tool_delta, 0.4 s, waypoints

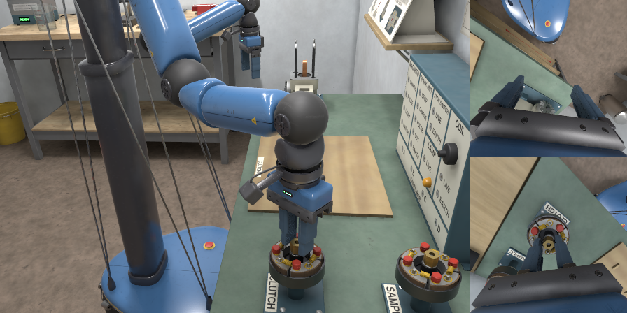R 80 461 537, 0 100 1, -66 -1 75, 27. L 31 439 1408, 0 100 0, -30 0 95, 94. Base. Camera 593, -2 48 88, 100 5 0

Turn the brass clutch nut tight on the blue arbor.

R500500499500500426500 L500500500 B500500500
